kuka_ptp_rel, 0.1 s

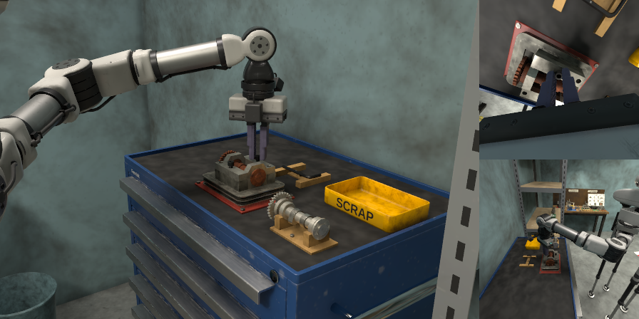R joints -30 102 81 84 79 100 108, 791 -121 1042, 0 0 -100, 29 -96 0, 12. Torso joints 635. Base. Camera -35 -618 1357, 79 52 -32, 55 -84 -1

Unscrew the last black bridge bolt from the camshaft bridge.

PTP_REL {A1 -0.10, A2 0.66, A3 0.70, A4 0.04, A5 -0.70, A6 -0.68, A7 -12.65}
GRIP(0.0)
